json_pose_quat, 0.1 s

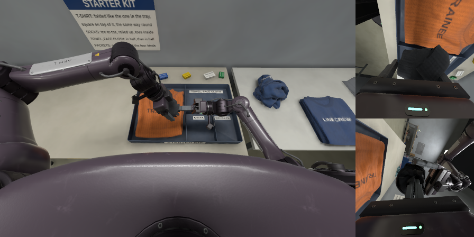R 408 -1 243, -2 100 3, -40 -3 92, 2. L 406 30 236, 1 -39 -92, 99 10 -3, 90. Base. Head 0 63. Camera 119 0 713, 45 0 -89, 0 -100 0
{"right": {"position": [0.408, -0.001, 0.243], "rotation": [0.138, -0.150, 0.681, 0.703], "gripper": 0.002}, "left": {"position": [0.406, 0.030, 0.236], "rotation": [0.136, 0.656, 0.728, -0.146], "gripper": 0.090}, "base": [0.000, 0.000, 0.000], "head": [-0.001, 1.100]}

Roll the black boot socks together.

{"right": {"position": [0.408, 0.002, 0.244], "gripper": 0.000}, "head": [0.001, 1.099]}
